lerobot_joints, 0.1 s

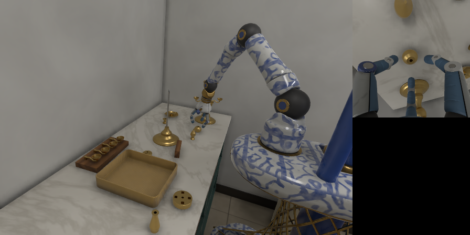R joints 40 44 1 106 -1 19 -1, 451 -320 69, 16 -13 -98, 78 -59 20, 64, tips 0 -40 146, 35 20 146, -34 20 146. Torso joints 576. Base. Camera 223 780 555, 30 -87 -39, -93 -36 7
{"j1.pos": 40.4, "j2.pos": 43.6, "j3.pos": 1.2, "j4.pos": 105.9, "j5.pos": -1.4, "j6.pos": 18.8, "j7.pos": -0.9, "grip.pos": 45, "thumb_x.pos": 0.0, "thumb_y.pos": -40.1, "thumb_z.pos": 146.5, "index_x.pos": 34.6, "index_y.pos": 19.8, "index_z.pos": 146.4, "middle_x.pos": -34.4, "middle_y.pos": 20.2, "middle_z.pos": 146.3, "t1.pos": 576.2, "forward.pos": 0.0, "left.pos": 0.0, "turn_left.pos": 0.0}

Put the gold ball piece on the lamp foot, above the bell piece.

{"j1.pos": 40.2, "j2.pos": 46.2, "j3.pos": 1.0, "j4.pos": 105.1, "j5.pos": -1.4, "j6.pos": 16.9, "j7.pos": -0.8, "grip.pos": 45, "thumb_x.pos": 0.0, "thumb_y.pos": -39.8, "thumb_z.pos": 145.8, "index_x.pos": 34.2, "index_y.pos": 20.1, "index_z.pos": 146.3, "middle_x.pos": -34.5, "middle_y.pos": 20.4, "middle_z.pos": 146.2, "t1.pos": 576.1, "forward.pos": -0.1, "left.pos": 0.0, "turn_left.pos": 0.0}
